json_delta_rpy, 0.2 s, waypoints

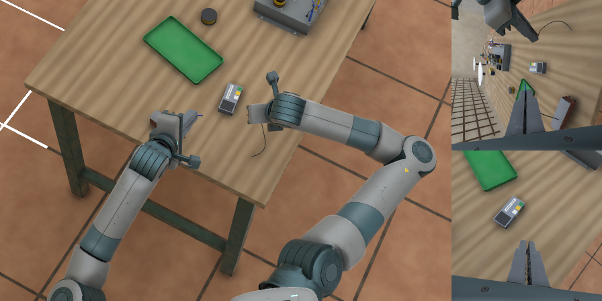R 385 -621 81, 33 -31 -89, -75 -66 -5, 4. L 511 -470 168, 10 -85 -52, -32 47 -82, 2. Camera 82 297 1714, 18 -42 -89, -84 -53 9

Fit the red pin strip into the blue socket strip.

{"right": {"position": {"x": 19.0, "y": 25.6, "z": 23.8}, "rotation": {"roll": 11.0, "pitch": -3.7, "yaw": 21.7}, "grip": 0.00}, "left": {"position": {"x": 0.1, "y": 0.0, "z": -0.2}, "grip": 0.00}}
